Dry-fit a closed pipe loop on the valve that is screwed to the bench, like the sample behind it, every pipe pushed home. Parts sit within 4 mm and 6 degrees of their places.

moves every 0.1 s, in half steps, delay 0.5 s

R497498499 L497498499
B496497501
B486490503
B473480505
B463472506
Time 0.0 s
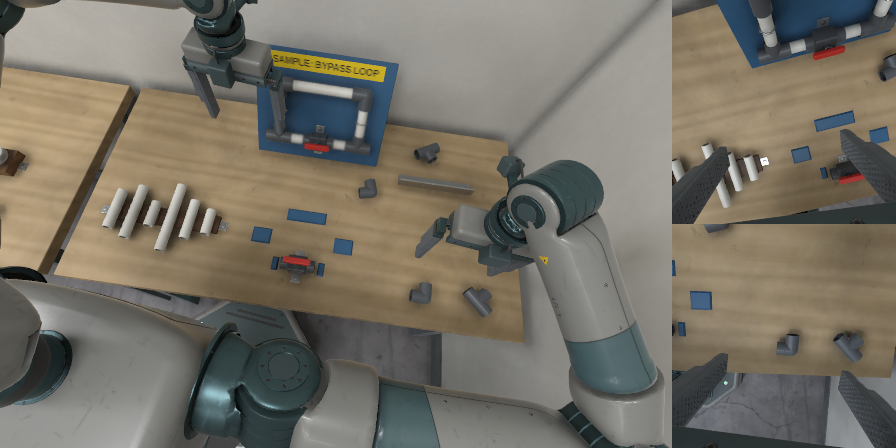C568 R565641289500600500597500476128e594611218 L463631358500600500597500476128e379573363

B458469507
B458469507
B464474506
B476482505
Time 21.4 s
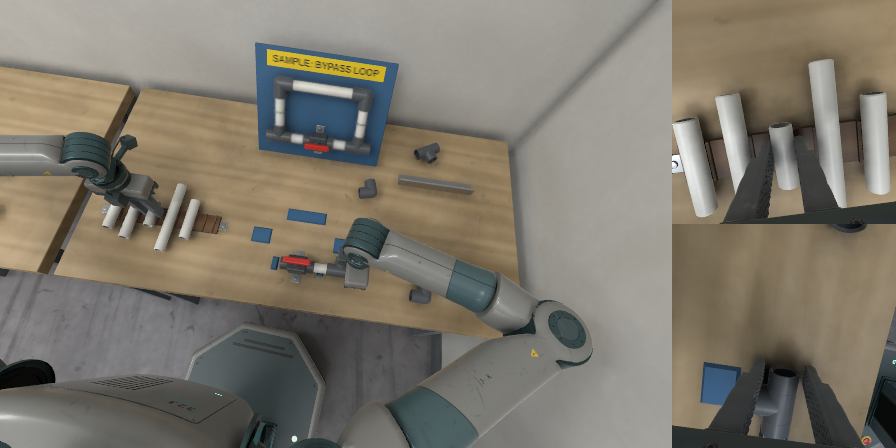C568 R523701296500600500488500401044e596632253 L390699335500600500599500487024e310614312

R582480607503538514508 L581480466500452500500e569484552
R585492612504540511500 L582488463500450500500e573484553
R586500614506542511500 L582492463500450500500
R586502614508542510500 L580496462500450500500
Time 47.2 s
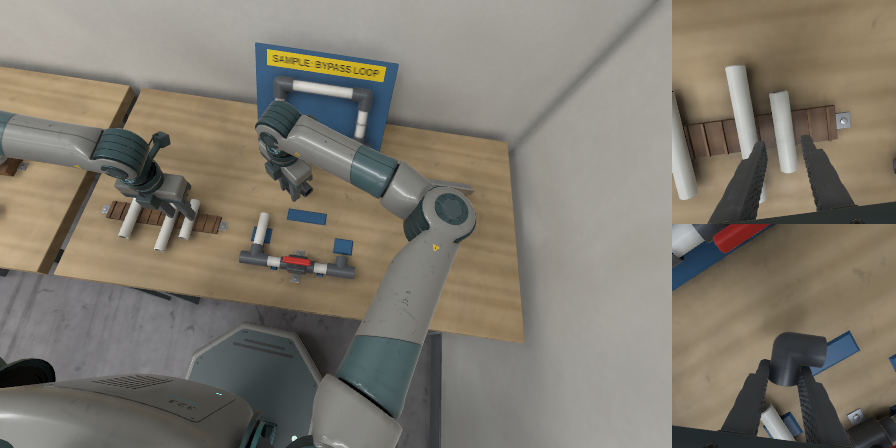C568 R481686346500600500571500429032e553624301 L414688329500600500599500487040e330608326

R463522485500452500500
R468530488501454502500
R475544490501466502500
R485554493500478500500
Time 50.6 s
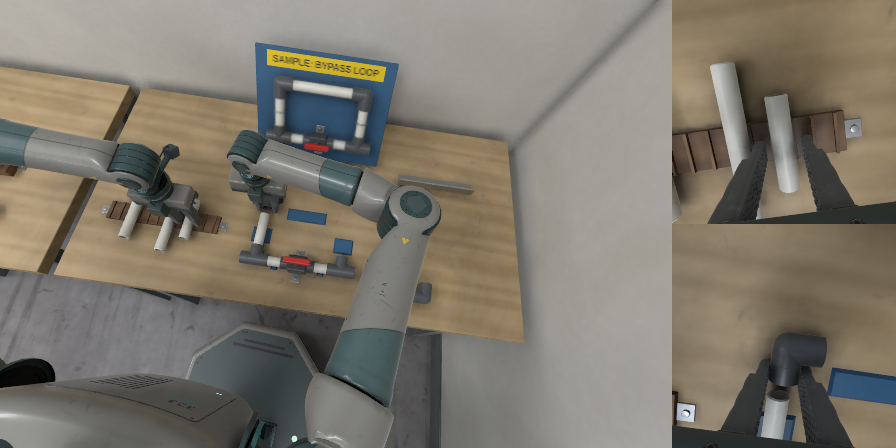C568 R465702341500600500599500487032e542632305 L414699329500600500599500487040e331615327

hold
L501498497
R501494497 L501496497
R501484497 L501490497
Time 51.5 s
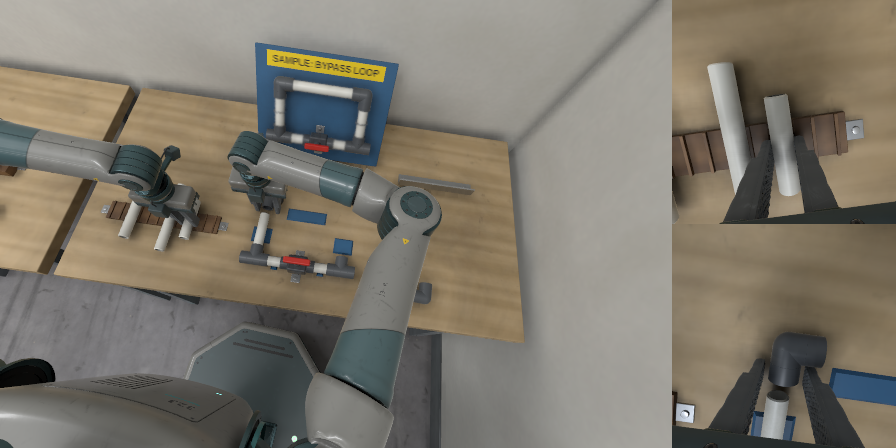C568 R465702341499600500599501487044e543633305 L414699329500600500599500487024e331615327

R595462439500544500500e595480450 L557452493
R604478434500548500508e601488442 L577464490
R607490431498550501500e604500432 L592474491
R609498428498550501500e600500427 L598484489
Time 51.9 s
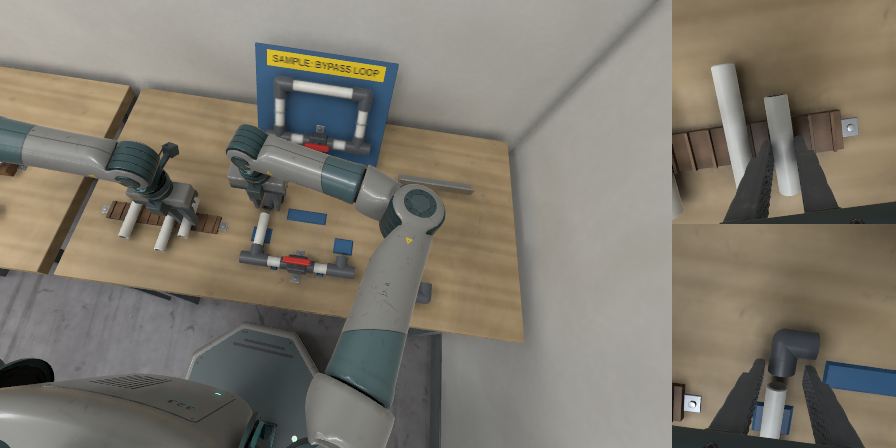C568 R467694340500600501599501485044e546627304 L415695329500600500599500487024e333611328

R609500428498550501500e601504418 L599490491
R609500428499550498500 L600492489
R607502429499550498500 L600496489
R607502431499550498500 L600498489
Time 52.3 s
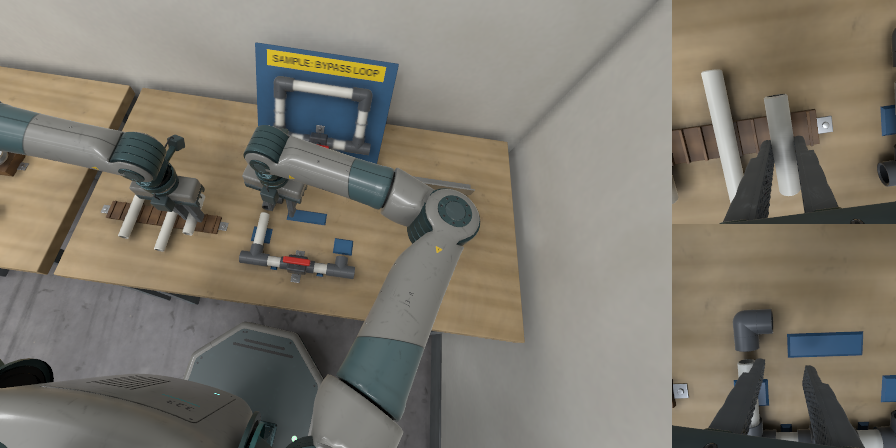C568 R479687333499600501594501466046e557624298 L423688328500600500599500487024e339607331

R607504431498550501500 L600498491
R607502431498550501500 L600498491
R607502429498550501500 L600498491
R605500430499550498500 L600498489
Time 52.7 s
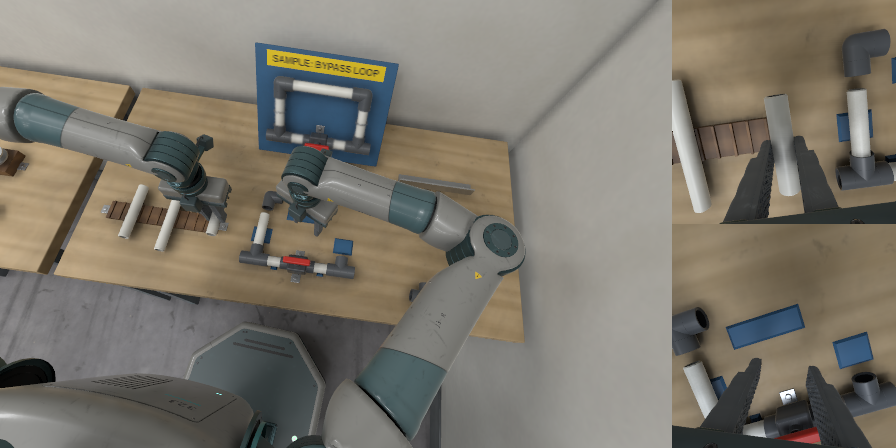C568 R496687322499600501581501441052e573624286 L438686327500600500599500487024e355606336

R605502430499550498500 L598498489
R605502430499550498500 L598498489e599498498
R605502430499552498500e554484369 L596498490e597500494
R605502430500552500500 L599498491
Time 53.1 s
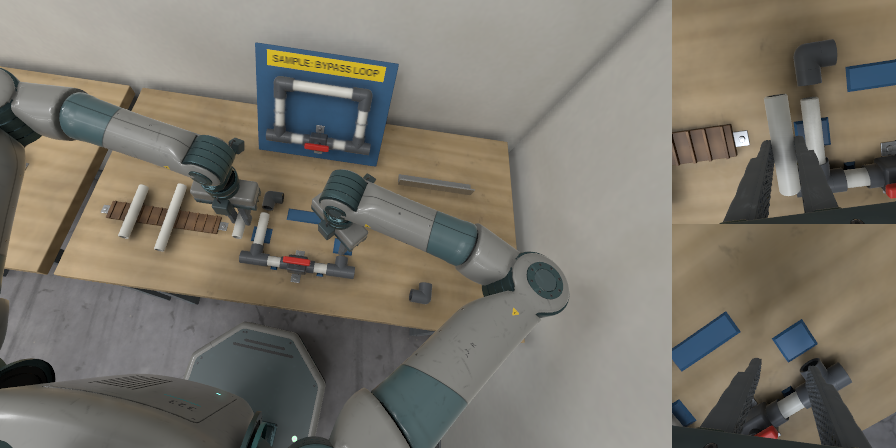C568 R515688310499600501559501419052e591624265 L456686325500600500599500487024e376607340

R605500430500550500500 L599498491
R605502430498550501500 L599498491
R598502434497546499500 L598498489
R590500441499544498500 L596498490
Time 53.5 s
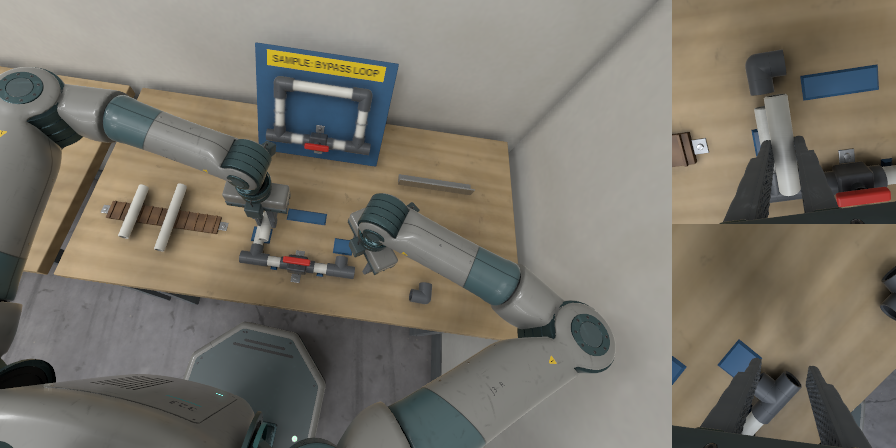C568 R530689300500600501538501408052e598624250 L470686324500600500599500487024e388608340

R570500452499534498500 L596500490
R550498466499524498500 L594502491
R527498480500514500500 L590506492
L584510492
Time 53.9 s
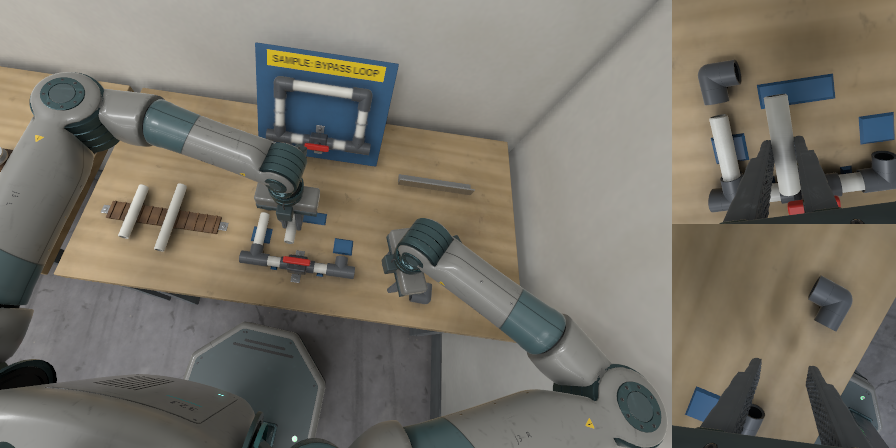C568 R549689288499600501508501400052e606621222 L488686323499600499599500487024e407608338

L576518493
L565524492
L549534494
L530540496
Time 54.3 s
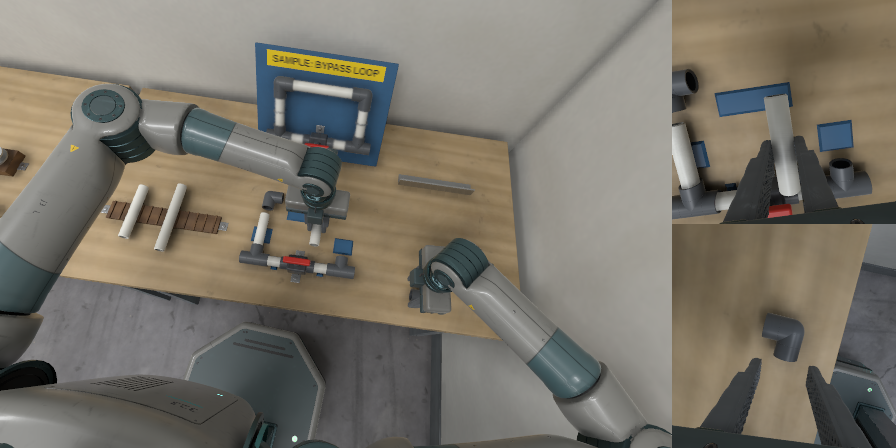C568 R560690281500600500490500401052e607619210 L503687321499600499599501487024e422610333

L516542497
L506540500
L501534497
L499528498
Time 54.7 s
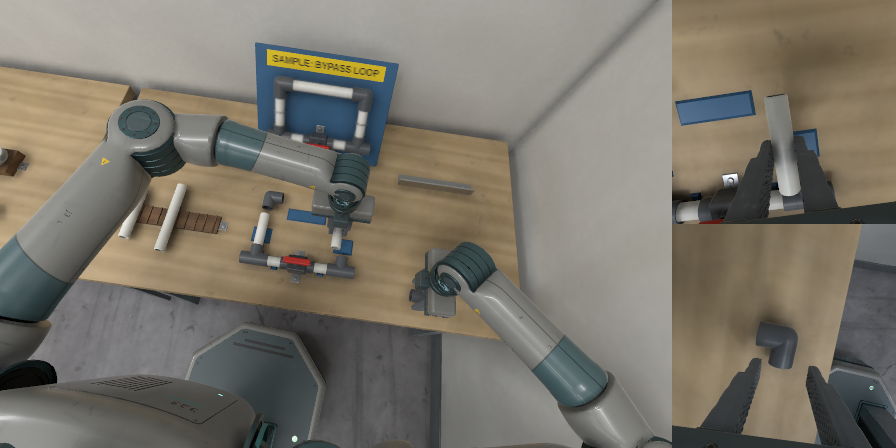C568 R561690280500600500488500401052e607619209 L516690320500600499599500487024e432613329

L499518498
hold
hold
hold
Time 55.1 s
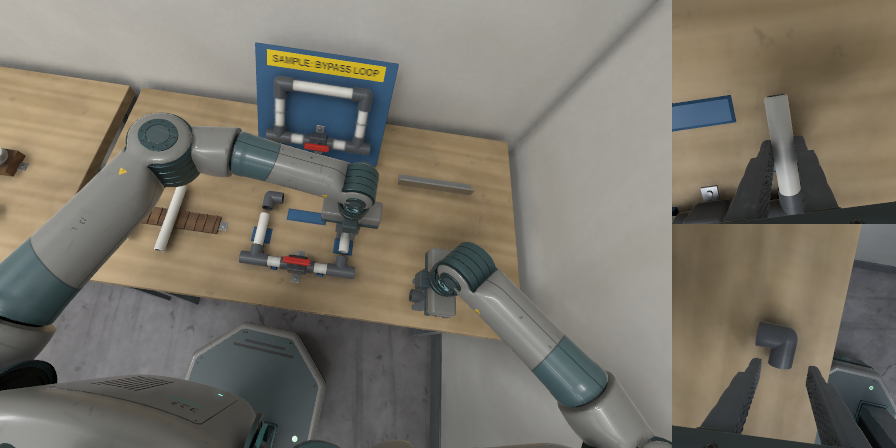C568 R561690280500600500488500401052e607619209 L519697320500600500599500487024e435617327

hold
hold
hold
R496498499 L495498498
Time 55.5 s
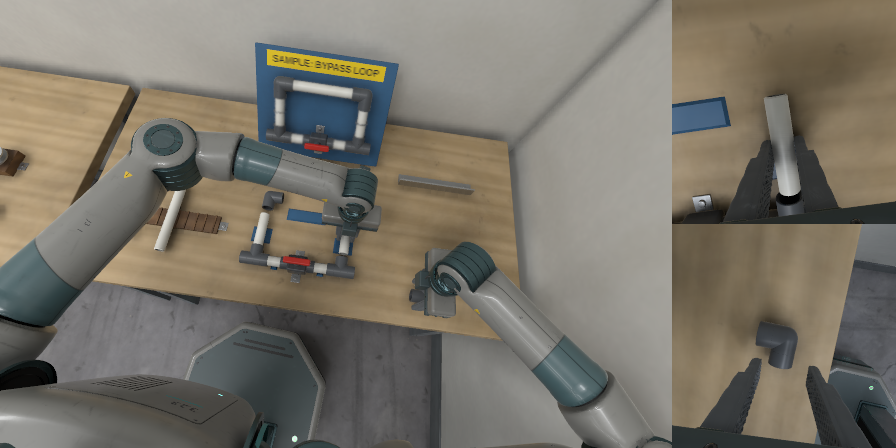C568 R561690280500600500488500401052e607619209 L519700320500600500599500487024e435619327

R494498500
hold
L496496499
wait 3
R498506501499504498500 L496500495
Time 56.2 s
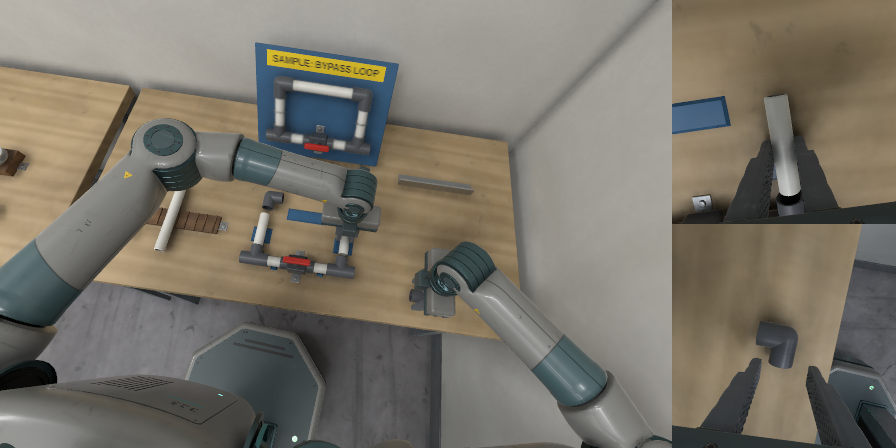C568 R561690280500600500488500401052e607619210 L519700320500600500599500487024e435619327

R501516504499506498500 L494502489
R501528504500508500500 L494502483
R501536504500508500500 L494502477
R498540501 L495500474
R498540501500504500500 L495498472
R497538499 L495498474
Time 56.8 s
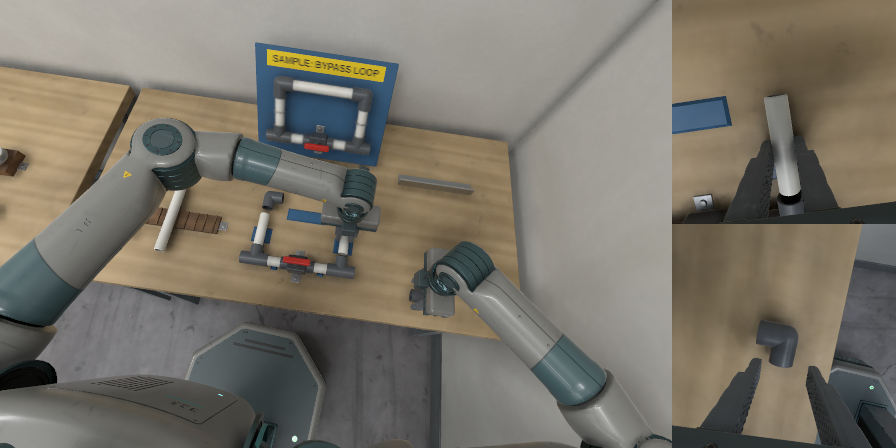C568 R561690280500600500487500401052e607619210 L518700320500600500599500487024e434619327

R497532499 L496498476
R497522499 L496498482
hold
hold
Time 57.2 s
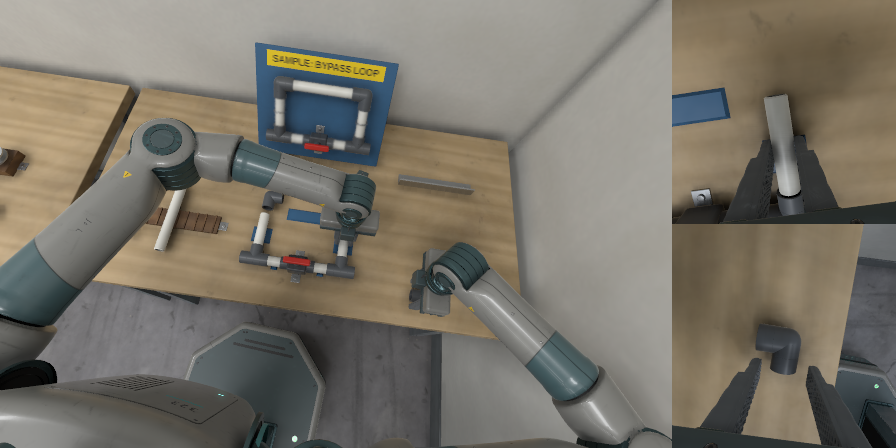C568 R561696281500600500483500401052e607621211 L518701316500600500599500487024e434619327

hold
R499498498500500500460 L497498499500500500512
R499498498500500500460
R499498498500502500460
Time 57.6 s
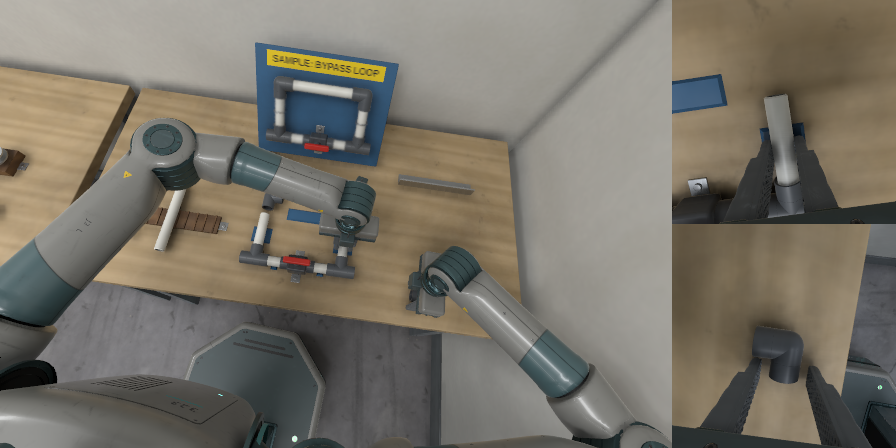C568 R561701281500600500482500402052e607622211 L517701313500600500599500487024e434619327

R497498499500500500490
R497496499500500500490 L497496499
R497486499499500498490 L499486498
R498470501 L497470497
